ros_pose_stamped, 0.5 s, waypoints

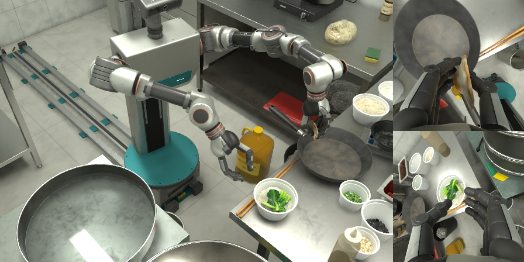R 810 -83 186, 62 29 -73, -9 -90 -43, 24, tips 0 -22 145, 23 20 147, 0 20 147, -23 20 147. L 764 280 139, 20 4 -98, -38 -92 -12, 3, tips 0 10 145, 23 -2 146, 0 -11 148, -23 -4 146. Base. Camera 1417 -632 1139, -61 38 -69, 52 85 0
right_pose: {position: {x: 0.8101, y: -0.0828, z: 0.1864}, orientation: {x: -0.922, y: 0.114, z: -0.313, w: 0.196}}
right_gripper: {position: 0.0243}
right_thumb: {thumb_x: 0.0000, thumb_y: -0.0218, thumb_z: 0.1451}
right_index: {index_x: 0.0230, index_y: 0.0201, index_z: 0.1468}
right_middle: {middle_x: 0.0000, middle_y: 0.0201, middle_z: 0.1468}
right_ring: {ring_x: -0.0230, ring_y: 0.0202, ring_z: 0.1468}
left_pose: {position: {x: 0.7639, y: 0.2800, z: 0.1392}, orientation: {x: -0.975, y: 0.198, z: -0.095, w: 0.041}}
left_gripper: {position: 0.0034}
left_thumb: {thumb_x: 0.0000, thumb_y: 0.0098, thumb_z: 0.1452}
left_index: {index_x: 0.0230, index_y: -0.0023, index_z: 0.1465}
left_middle: {middle_x: 0.0000, middle_y: -0.0112, middle_z: 0.1481}
left_ring: {ring_x: -0.0230, ring_y: -0.0038, ring_z: 0.1462}
base: {forward: 0.0000, left: 0.0000, turn_left: 0.000}

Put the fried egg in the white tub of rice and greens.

right_pose: {position: {x: 0.8102, y: -0.0832, z: 0.1863}, orientation: {x: -0.922, y: 0.114, z: -0.313, w: 0.196}}
right_gripper: {position: 0.0245}
right_thumb: {thumb_x: 0.0000, thumb_y: -0.0221, thumb_z: 0.1453}
right_index: {index_x: 0.0230, index_y: 0.0205, index_z: 0.1469}
right_middle: {middle_x: 0.0000, middle_y: 0.0205, middle_z: 0.1469}
right_ring: {ring_x: -0.0230, ring_y: 0.0205, ring_z: 0.1469}
left_pose: {position: {x: 0.7654, y: 0.2744, z: 0.1402}, orientation: {x: -0.974, y: 0.200, z: -0.095, w: 0.041}}
left_gripper: {position: 0.0000}
left_thumb: {thumb_x: 0.0000, thumb_y: 0.0046, thumb_z: 0.1434}
left_index: {index_x: 0.0230, index_y: -0.0014, index_z: 0.1467}
left_middle: {middle_x: 0.0000, middle_y: -0.0050, middle_z: 0.1460}
left_ring: {ring_x: -0.0230, ring_y: -0.0027, ring_z: 0.1462}
base: {forward: -0.0001, left: 0.0005, turn_left: 0.008}
